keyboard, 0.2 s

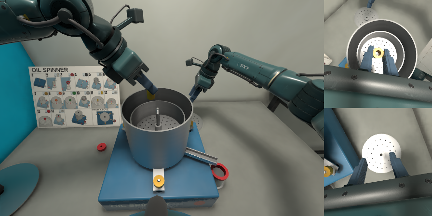R 137 337 513, -35 94 7, 22 0 98, 50. L -33 171 310, 50 81 32, 53 1 -85, 21. Base. Head -2 38. Camera 495, 0 62 79, 100 0 0

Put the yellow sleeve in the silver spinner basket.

R> f35 e2 L> a4 f8 s22 x7
